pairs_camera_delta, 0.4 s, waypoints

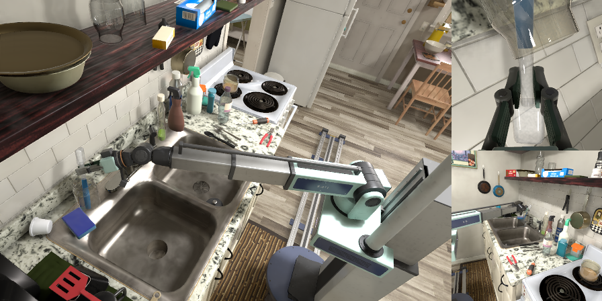R -515 68 979, -97 26 0, 10 38 -92, 14. Camera 1864, 14 -72 -68

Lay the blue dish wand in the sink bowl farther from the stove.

position x=+15 y=-132 z=-81 rotation rx=-0.3 ry=-0.2 rz=+0.1 grip=-14
